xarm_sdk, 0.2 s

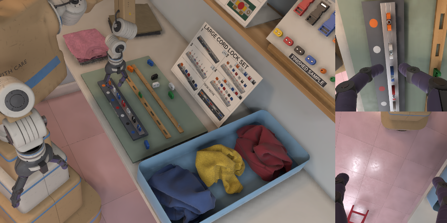R 388 -130 350, 0 0 -100, 0 100 0, 126, tips 0 -74 146, 0 74 147. L 83 450 79, 1 2 -100, 36 93 2, 22, tips 0 20 146, 0 -19 147. Base. Camera 812 -316 1153, -33 57 -75, 77 63 14
right.set_servo_cartesian([388.1, -130.0, 349.6, -179.9, -0.1, 180.0])
right.set_gripper_position(850)
right.move_thumb(0.0, -74.4, 146.1)
right.move_index(0.0, 73.6, 146.7)
left.set_servo_cartesian([83.0, 450.0, 79.4, 178.7, 0.0, 159.1])
left.set_gripper_position(150)
left.move_thumb(0.0, 19.8, 146.4)
left.move_index(0.0, -19.0, 146.6)
base.move(0.0, 0.0, 0.0)

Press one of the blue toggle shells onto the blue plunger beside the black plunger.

right.set_servo_cartesian([388.6, -129.8, 349.5, -179.9, -0.1, 180.0])
left.set_servo_cartesian([138.2, 431.1, 78.8, 179.1, 0.1, 157.5])
left.set_gripper_position(149)
left.move_thumb(0.0, 19.9, 146.3)
left.move_index(0.0, -19.4, 146.5)
base.move(0.2, 0.0, 0.0)
